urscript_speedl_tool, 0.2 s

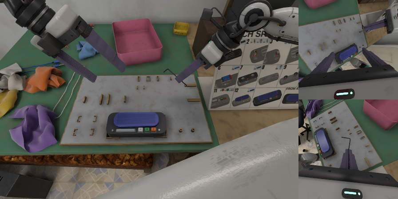R 112 379 371, -51 86 7, 51 24 83, 2. L -127 293 309, 54 84 1, 83 -53 -19, 115. Base. Head -21 54. Camera 513, 0 81 59, 100 0 0

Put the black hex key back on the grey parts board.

speedl(in_tool([-0.098, 0.082, -0.038, -0.49, -0.47, 0.98]), a=5) # right
rq_move(255) # right
speedl(in_tool([-0.128, -0.093, -0.085, 0.42, -0.12, 0.47]), a=5) # left
rq_move(0) # left
set_base([0.000, 0.000, 0.00])
set_head([0.00, 0.00])
